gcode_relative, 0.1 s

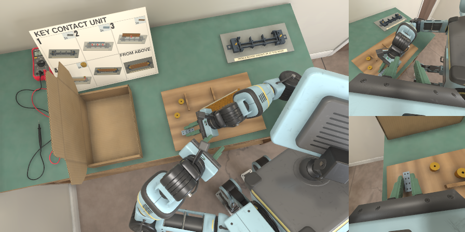R 475 194 37, 25 69 -68, 94 -33 1, 19. L 367 185 267, 14 -78 -61, -98 -18 0, 40. Base. Camera 353 355 1049, 20 -14 -97, -55 -83 1

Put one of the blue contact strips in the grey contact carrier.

T1 G91 G1 X-0.1 Y0.0 Z4.6 A0.0 B0.0 C0.0 S18.0
